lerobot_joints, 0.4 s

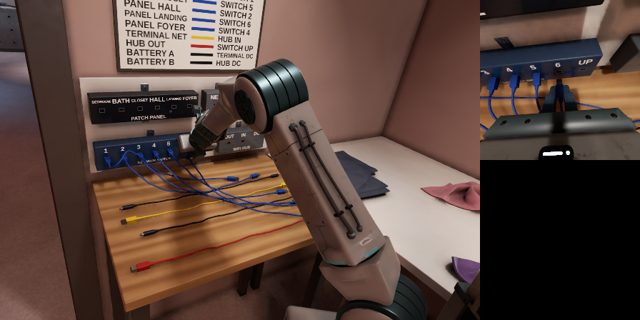R joints 30 38 -31 93 62 14 -47, 495 -555 104, 40 -58 -71, -83 -56 -1, 14. Torso joints 404. Base. Camera 300 335 555, 2 -89 -45, -99 -8 11
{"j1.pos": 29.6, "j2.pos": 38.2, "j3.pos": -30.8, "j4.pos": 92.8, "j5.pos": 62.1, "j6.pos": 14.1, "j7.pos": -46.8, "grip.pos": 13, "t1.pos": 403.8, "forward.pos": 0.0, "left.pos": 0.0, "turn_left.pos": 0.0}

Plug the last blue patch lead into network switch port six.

{"j1.pos": 27.9, "j2.pos": 40.0, "j3.pos": -34.7, "j4.pos": 89.5, "j5.pos": 59.2, "j6.pos": 18.6, "j7.pos": -42.4, "grip.pos": 0, "t1.pos": 403.8, "forward.pos": -0.1, "left.pos": 0.0, "turn_left.pos": 0.0}
